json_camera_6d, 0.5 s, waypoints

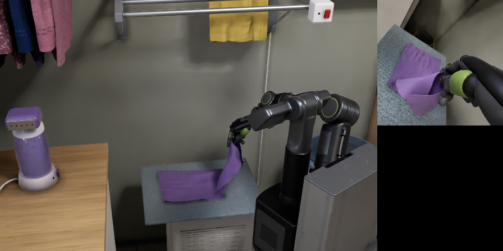R 186 70 1750, -3 86 50, -98 -12 16, 0, tips 20 70 101, 24 84 113, 3 34 105, -12 48 55, -26 46 51. Camera 1149, -1 -87 -50
{"arm": {"position": [0.186, 0.070, 1.750], "rotation": [-0.197, 0.488, -0.851, -0.980, -0.124, 0.156], "gripper": 0.000, "thumb": [0.020, 0.070, 0.101], "index": [0.024, 0.084, 0.113], "middle": [0.003, 0.034, 0.105], "ring": [-0.012, 0.048, 0.055], "little": [-0.026, 0.046, 0.051]}}

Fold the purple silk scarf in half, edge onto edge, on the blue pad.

{"arm": {"position": [0.171, 0.073, 1.756], "rotation": [-0.175, 0.491, -0.854, -0.984, -0.121, 0.132], "gripper": 0.000, "thumb": [0.023, 0.082, 0.090], "index": [0.025, 0.074, 0.114], "middle": [0.003, 0.034, 0.105], "ring": [-0.012, 0.048, 0.055], "little": [-0.025, 0.046, 0.051]}}
